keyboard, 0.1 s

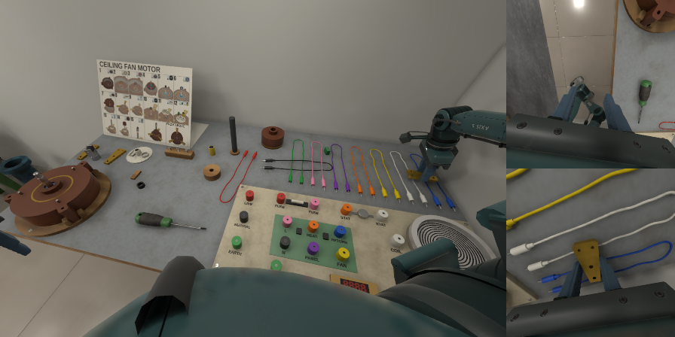R 578 477 439, 20 98 -7, 32 0 95, 30. L -406 324 102, 0 100 1, 45 -1 89, 46. Base. Head -18 46. Camera 506, 0 72 70, 100 0 0

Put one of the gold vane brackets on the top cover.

R> a16 r6 s4 q1 x29
